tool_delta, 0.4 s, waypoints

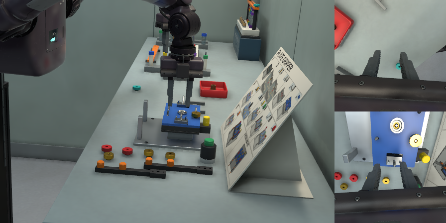R 57 401 1299, 0 100 0, 100 0 7, 36. L 35 343 1727, 0 100 0, -83 0 -56, 36. Base. Camera 525, 2 32 95, 100 -6 0

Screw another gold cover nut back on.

R449425503500500439500 L500500500 B500500500
